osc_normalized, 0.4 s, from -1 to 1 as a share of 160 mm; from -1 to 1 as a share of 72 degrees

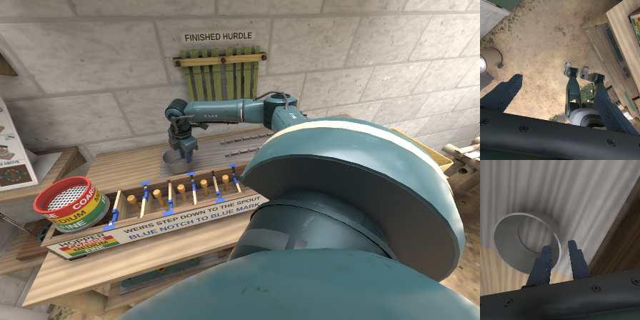R 519 -403 97, 16 -4 -99, -96 21 -17, 26. L 347 316 466, 0 0 -100, 0 -100 0, 110. Base. Head -59 42. Camera 72 -72 546, 38 -64 -67, -86 -51 0

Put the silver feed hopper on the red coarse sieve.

[0.037, 0.002, -0.171, 0.000, 0.000, 0.000, 0.53, 0.000, 0.000, 0.000, 0.000, 0.000, 0.000, -1.00, 0.000, 0.000, 0.000, 0.000, 0.000]
